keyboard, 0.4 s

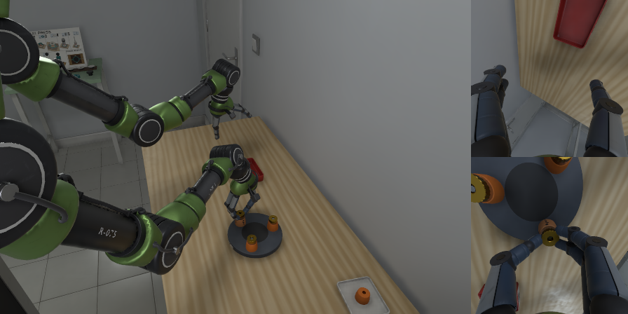R 1 750 747, -11 99 -8, -85 -13 -51, 16, tips 0 -18 144, 12 17 146, -12 14 145. L -25 622 1092, 32 88 35, -81 45 -38, 126, tips 0 75 145, 12 -74 147, -12 -74 147. Base. Camera 817, -1 58 82, 100 2 0

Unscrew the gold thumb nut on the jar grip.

R> w1 q8 x15
